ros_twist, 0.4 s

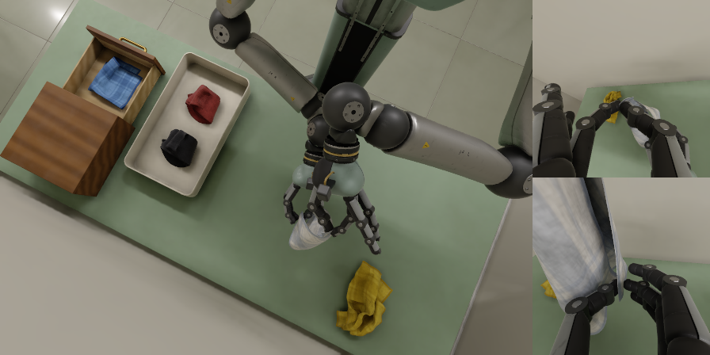R 576 73 982, 89 23 -39, 25 -97 0, 0, tips 0 -7 142, 23 19 146, 0 10 143, -23 20 146. L 579 116 1197, 75 38 -55, 13 -89 -44, 0, tips 0 6 143, 23 -89 140, 0 -6 148, -23 -78 145. Base. Camera 622 -5 1783, -12 -6 -99, -46 89 0

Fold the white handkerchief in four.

right_twist: {linear: {x: -0.008, y: -0.028, z: 0.012}, angular: {x: -0.13, y: 0.00, z: 0.08}}
right_gripper: {position: 0.000}
right_thumb: {thumb_x: 0.000, thumb_y: 0.000, thumb_z: 0.000}
right_index: {index_x: 0.000, index_y: 0.000, index_z: 0.000}
right_middle: {middle_x: 0.000, middle_y: 0.000, middle_z: 0.000}
right_ring: {ring_x: 0.000, ring_y: 0.000, ring_z: 0.000}
left_twist: {linear: {x: -0.010, y: 0.005, z: 0.001}, angular: {x: 0.14, y: 0.00, z: -0.19}}
left_gripper: {position: 0.000}
left_thumb: {thumb_x: 0.000, thumb_y: 0.000, thumb_z: 0.000}
left_index: {index_x: 0.000, index_y: 0.000, index_z: 0.000}
left_middle: {middle_x: 0.000, middle_y: 0.000, middle_z: 0.000}
left_ring: {ring_x: 0.000, ring_y: 0.000, ring_z: 0.000}
cmd_vel: {linear: {x: 0.000, y: 0.000}, angular: {z: 0.000}}
